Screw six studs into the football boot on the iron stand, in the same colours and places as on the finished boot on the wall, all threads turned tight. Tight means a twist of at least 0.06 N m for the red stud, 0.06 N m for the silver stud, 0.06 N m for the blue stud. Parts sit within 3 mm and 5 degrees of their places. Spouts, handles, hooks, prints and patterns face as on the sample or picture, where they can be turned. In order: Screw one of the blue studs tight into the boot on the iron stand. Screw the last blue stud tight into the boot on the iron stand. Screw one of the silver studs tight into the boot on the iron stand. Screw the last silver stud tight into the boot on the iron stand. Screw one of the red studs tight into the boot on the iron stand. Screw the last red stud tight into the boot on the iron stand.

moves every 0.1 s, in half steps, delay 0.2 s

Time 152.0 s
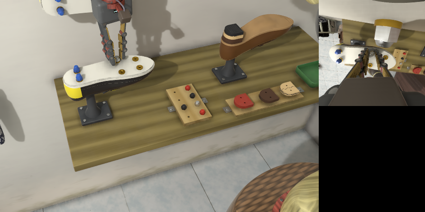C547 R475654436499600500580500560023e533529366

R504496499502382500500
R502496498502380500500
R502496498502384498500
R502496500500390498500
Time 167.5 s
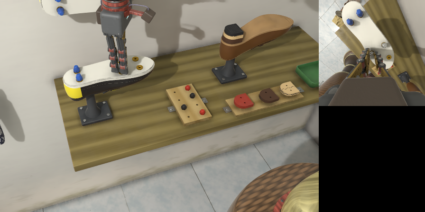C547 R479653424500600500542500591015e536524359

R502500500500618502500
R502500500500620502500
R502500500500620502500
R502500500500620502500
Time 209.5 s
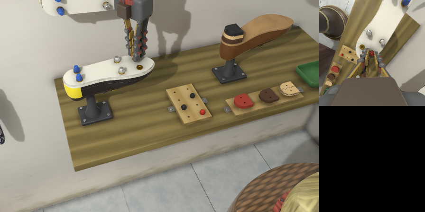C547 R488653439500600499421500562014e539526367

R504500499500616502500
R504500499500618502500
R502500498500620502500
R502500498498620500500
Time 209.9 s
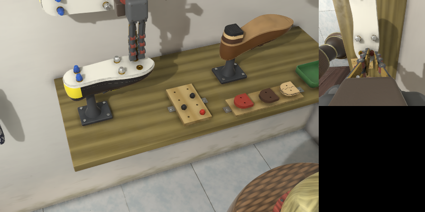C547 R488653438499600500486500599014e540526366

R502500498498620500500
R502500498500620500500
R502500498500620502500
R502500498500620502500
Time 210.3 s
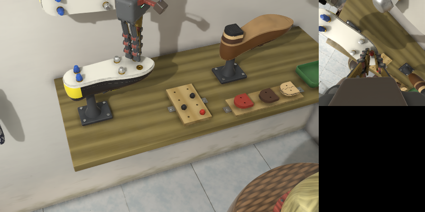C547 R488653438500600500556500583014e540526366

R502500500500620502500
R502500500500620500500
R502500500500620502500
R504500501500618502500
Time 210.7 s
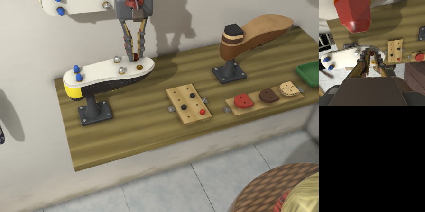C547 R488653438500600500600500504014e539526366

R504500501500618502500
R504500501500620500500
R504500501500620500500
R504500501500616500500
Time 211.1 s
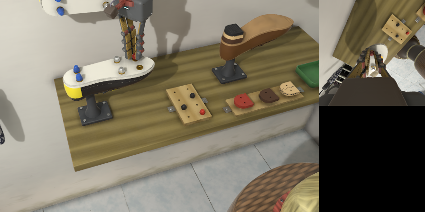C547 R488653438500600500577500437014e539526366

R504500501500598500500
R504500501500572500500
R504500499500540500500
hold
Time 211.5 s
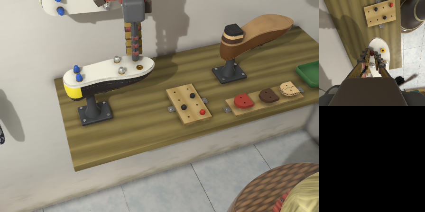C547 R487653438501600500504500400014e539526366

hold
hold
R502496498
hold
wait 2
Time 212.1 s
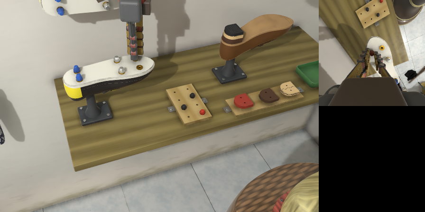C547 R487653438501600500493500400014e539526366

R502496498500500500510
R504496499500500500508
hold
hold
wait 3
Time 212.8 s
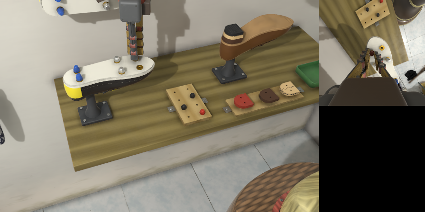C547 R488653438501600500493500400017e539526366

hold
R502498498500490502500
R504498499500466502500
R506498499500436500500
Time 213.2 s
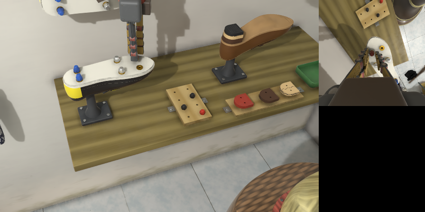C547 R488653438501600500493500400022e539526366

R504498501502408500500
R502496500502390500500
R502496498500384500500
R504494499500382500500
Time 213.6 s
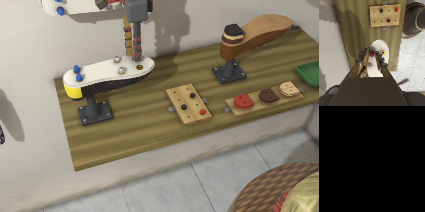C547 R488653439500600501551501414022e540526366

R504496499500382500500
R502494498502382500500
R502496498502382500500
R502496498502382500500
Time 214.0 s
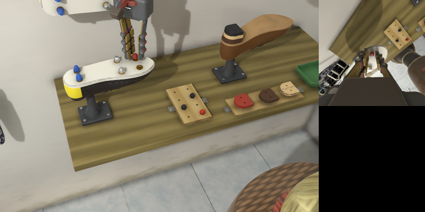C547 R488653438500600500595500470022e540526366

R504496499500382498500
R504496501500382498500
R502496500500382500500
R502496498500382500500
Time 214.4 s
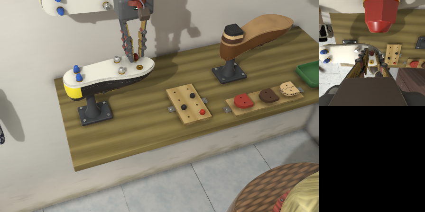C547 R488652438500600500586500550022e540526366

R502496498502382500500
R502496498502382500500
R502496498500382500500
R504496499500382500500
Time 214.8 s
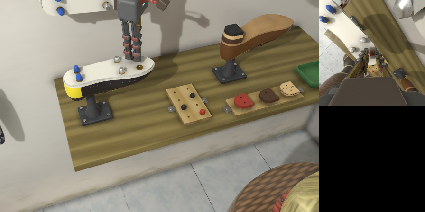C547 R488653438500600500521500598022e540526366

R504498501502382500500
R504498499502388500500
R502496498500406500500
R502496498500432500500
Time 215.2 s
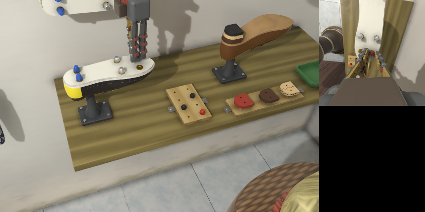C547 R488653439500600500442500581022e540526366

R502496500500464500500
hold
R502496498
hold
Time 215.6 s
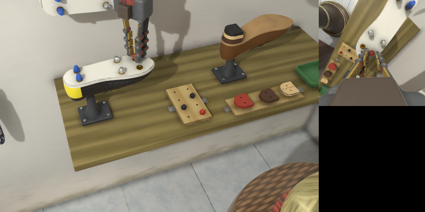C547 R488653439500600499414501551022e539526367

R502496498500502500489
hold
hold
hold
hold
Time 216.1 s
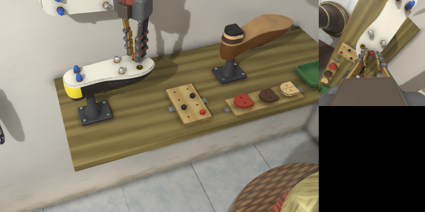C547 R488652439500600499415501552020e539526367

hold
hold
R504496499502500500496
R504496499500510500500
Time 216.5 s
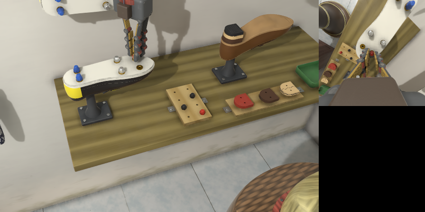C547 R488653439500600499415501552015e539526367

R502496498500534500500
R502496498500564502500
R502496498500592502500
R502496498500610500500
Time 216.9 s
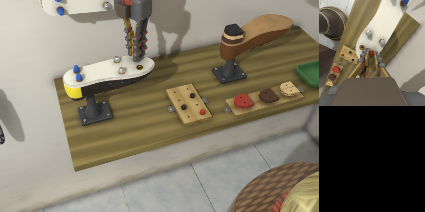C547 R488653439500600500429500570015e540526366

R502496498500616500500
R502496498500618500500
R502496498498618502500
R502496498500618502500
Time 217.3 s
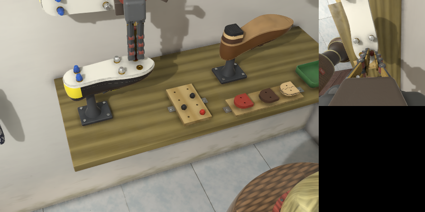C547 R488653438500600500500500600015e540526366

R502496498500618502500
R502496500500618502500
R502496500500618502500
R502496500500620502500
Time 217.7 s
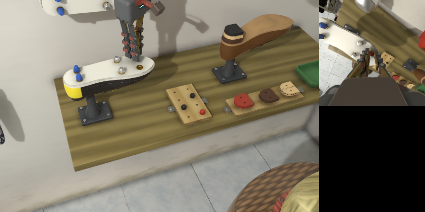C547 R488653438500600500567500575015e540526366

R502496500500620502500
R502496500500618502500
R502496500500618502500
R502496500500618502500
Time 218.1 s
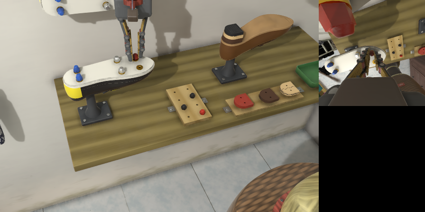C547 R488653438500600500600500500015e540526366

R502496500500618502500
R502498500500618500500
R502496500500618500500
R504496501500612500500
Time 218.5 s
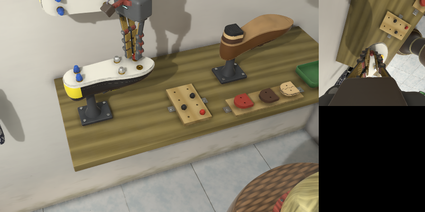C547 R488653438500600500559500420015e539526366

R504496501500594502500
R504496501502568500500
R504496501502534500500
hold
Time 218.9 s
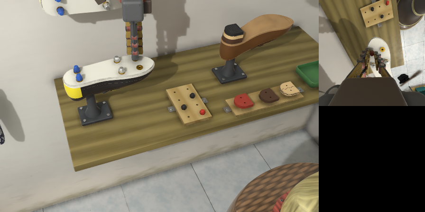C547 R488653438500600500497500400015e539526366

R504496501500500500500
R504496501500500500500
hold
R504496499500498500510
R504496499500498500508
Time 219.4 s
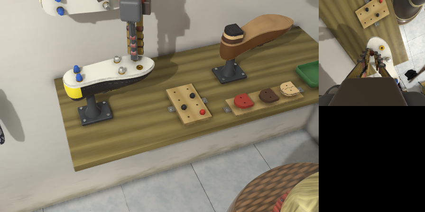C547 R488653438501600500492500400015e539526366

hold
hold
hold
R502498498
R502498498502490500500
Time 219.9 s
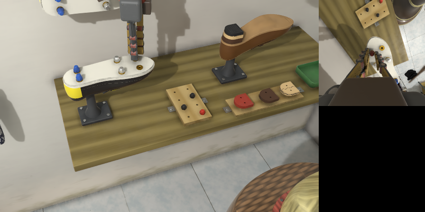C547 R488653439501600500492500400022e539526366

R502498498502466500500
R502496498500436500500
R502496498500406500500
R502496500500390500500
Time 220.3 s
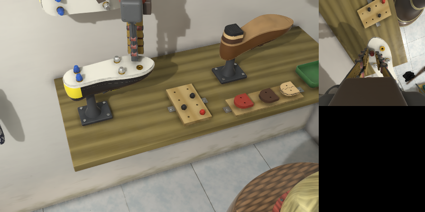C547 R488653438501600501502501400023e539526366

R502496498500384500500
R502496498500382500500
R504496499502382500500
R504496499502382500500
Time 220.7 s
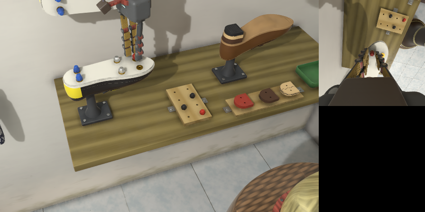C547 R488653438500600500568500426023e539526366

R504498499500382500500
R502498498500382500500
R502498500500382500500
R502496500502382500500
